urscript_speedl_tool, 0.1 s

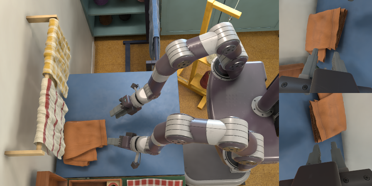R -176 1346 488, -78 57 -27, -59 -81 -2, 26. L -179 1342 353, -80 56 22, 57 82 2, 35. Base. Camera 2246, -4 91 40, 100 5 0

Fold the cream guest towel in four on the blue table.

speedl(in_tool([0.014, 0.017, -0.017, -0.27, 0.10, -0.07]), a=5) # right
rq_move(91) # right
speedl(in_tool([-0.024, -0.026, -0.038, 0.20, -0.10, 0.05]), a=5) # left
rq_move(93) # left
set_base([0.000, 0.000, 0.00])
